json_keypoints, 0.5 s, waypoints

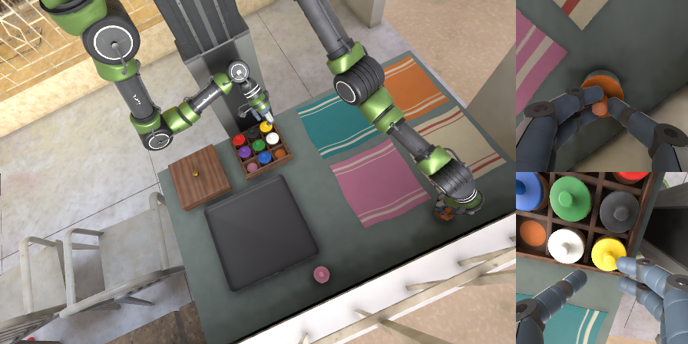R 121 48 108, 0 0 -100, -96 -30 0, 30, tips 0 -24 146, 12 23 146, -12 23 147. L 702 426 54, 1 0 -100, 77 64 1, 4, tips 0 12 145, 12 -7 146, -12 -10 147. Base. Camera 771 -46 1081, -43 -2 -90, 40 90 -20
{"right": {"points": [120.6, 47.3, 228.3, 144.6, 54.9, 108.4, 96.9, 40.2, 108.3], "thumb": [0.0, -24.1, 145.6], "index": [11.5, 22.8, 146.3], "middle": [-11.5, 23.2, 146.6]}, "left": {"points": [701.8, 425.6, 174.1, 711.5, 433.6, 54.2, 693.3, 418.6, 54.0], "thumb": [0.0, 12.2, 145.0], "index": [11.5, -7.4, 146.0], "middle": [-11.5, -9.8, 146.7]}, "base": [0.0, 0.0, 0.000]}

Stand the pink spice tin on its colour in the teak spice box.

{"right": {"points": [280.2, 61.9, 238.3, 306.1, 62.9, 118.5, 255.8, 61.9, 118.2], "thumb": [0.0, -23.8, 145.5], "index": [11.5, 22.9, 146.3], "middle": [-11.5, 23.3, 146.5]}, "left": {"points": [701.8, 425.4, 195.6, 710.2, 432.3, 75.6, 694.8, 419.6, 75.5], "thumb": [0.0, 0.2, 140.0], "index": [11.5, 0.4, 142.4], "middle": [-11.5, 2.0, 141.8]}, "base": [0.1, 0.0, 0.000]}
